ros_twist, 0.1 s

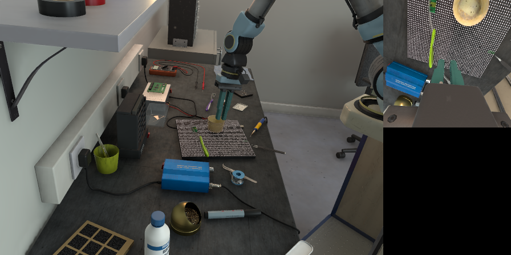R 372 -524 124, 17 3 -99, -89 43 -14, 10. Camera 1099 95 616, -60 -62 -50, -75 66 8

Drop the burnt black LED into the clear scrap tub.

twist: {linear: {x: -0.216, y: 0.047, z: -0.067}, angular: {x: 0.42, y: -0.21, z: -0.18}}
gripper: {position: 0.010}
